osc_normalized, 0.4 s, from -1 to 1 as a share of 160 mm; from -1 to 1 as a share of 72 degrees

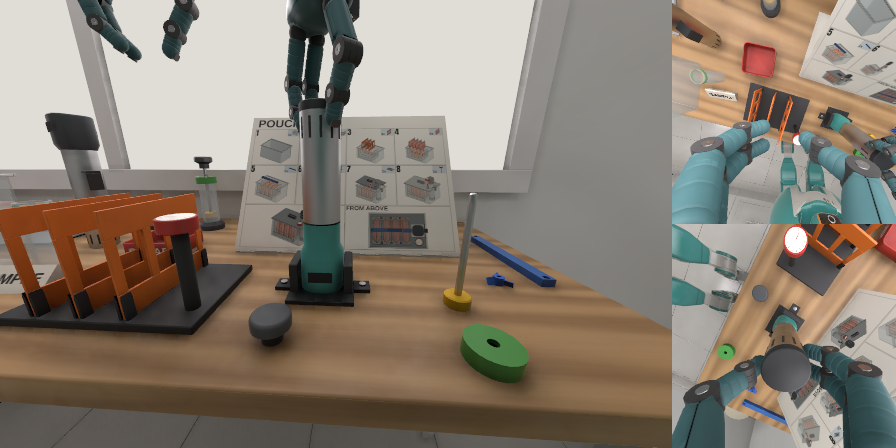R 463 -47 218, 0 0 -100, 93 36 0, 37, tips 0 -27 145, 12 28 146, -12 28 146. L 545 155 308, 0 0 -100, 0 -100 0, 31, tips 0 25 145, 12 -23 146, -12 -23 146. Base. Camera 189 -16 166, 95 -17 -26, -17 -98 0

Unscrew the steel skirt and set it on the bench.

[0.004, 0.000, 0.001, 0.001, 0.000, 0.250, 0.64, 0.000, 0.000, 0.000, 0.000, 0.000, 0.000, 0.000, 0.000, 0.000, 0.000, 0.000, 0.000, 0.000, 0.000, 0.000, 0.50, 0.000, 0.000, 0.000, 0.000, 0.000, 0.000, 0.000, 0.000, 0.000, 0.000, 0.000, 0.000]
